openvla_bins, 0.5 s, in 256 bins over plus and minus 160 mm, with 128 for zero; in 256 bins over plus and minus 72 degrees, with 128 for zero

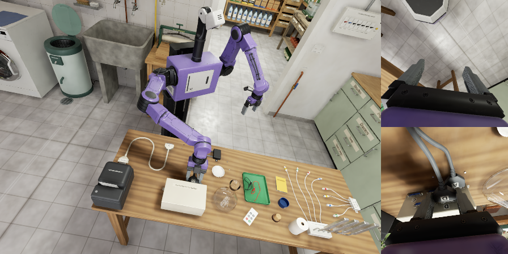R 15 266 977, -19 87 45, 98 21 2, 53. L 403 -111 1332, -15 68 72, 86 -27 44, 94. Base. Camera 1790, 16 -67 -72

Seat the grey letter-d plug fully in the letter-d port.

129 124 132 128 128 128 117 128 128 128 128 128 128 255 128 128 128
